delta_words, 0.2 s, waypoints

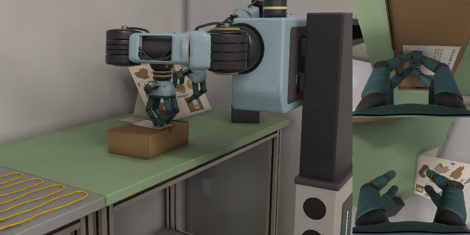R 33 253 1696, -30 75 59, -66 -61 43, 60, tips 18 -38 131, 19 38 131, -19 37 131, -19 -38 131. L -45 327 1523, -1 100 0, -85 -1 53, 3, tips 19 11 129, 19 -8 129, -19 -8 129, -19 9 129. Base. Camera 417, 0 20 98, 100 0 0

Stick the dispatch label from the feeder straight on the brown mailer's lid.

R right 0 tipaway 0 open 1t500499500i500500500m500500500r500501500 L up 15 away 1 tipaway 0 open 8t500503502i500494502m500494503r500505503 B500500500
